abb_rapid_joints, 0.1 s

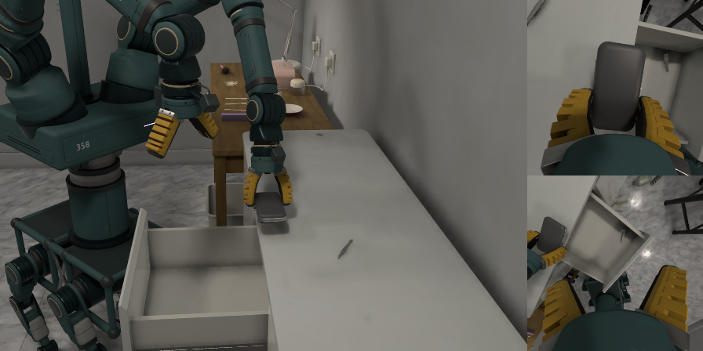R joints -9 37 -7 89 -19 57 15, 601 -172 983, 0 0 -100, 0 -100 0, 87. L joints -11 59 -6 91 -9 17 -29, 636 32 804, 25 -24 -94, -70 -72 0, 56. Torso joints 75. Camera 1302 -801 1363, -57 70 -42, 77 64 2
T_ROB_R: MoveAbsJ [-9.5,37.3,-7.0,89.1,-19.0,56.7,14.7], vmax, fine, tool0;
T_ROB_R: g_MoveTo 87.0;
T_ROB_L: MoveAbsJ [-11.2,58.6,-5.8,91.2,-9.1,17.2,-29.4], vmax, fine, tool0;
T_ROB_L: g_MoveTo 56.0;
Set_torso [74.9];

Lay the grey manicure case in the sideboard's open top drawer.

T_ROB_R: MoveAbsJ [-9.5,37.3,-7.0,89.1,-19.0,56.6,14.7], vmax, fine, tool0;
T_ROB_L: MoveAbsJ [-17.7,57.9,-8.1,96.7,-8.1,13.4,-25.1], vmax, fine, tool0;
T_ROB_L: g_MoveTo 45.4;
